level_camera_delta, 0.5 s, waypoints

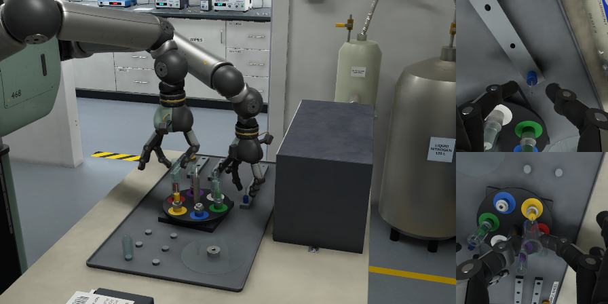R -125 501 1141, 0 100 0, -100 0 8, 18, tips 0 -19 144, 23 78 145, 0 16 146, -23 77 145. L 49 610 1220, 0 100 0, 65 0 -76, 31, tips 0 25 145, 23 -100 132, 0 -23 147, -23 -103 129. Base. Camera 670, 0 38 92, 100 0 0

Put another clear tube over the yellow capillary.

R499533500500501502485t500508497i500501500m500487495r500500500 L500500500t500499500i500497497m500500500r500501500 B500500500
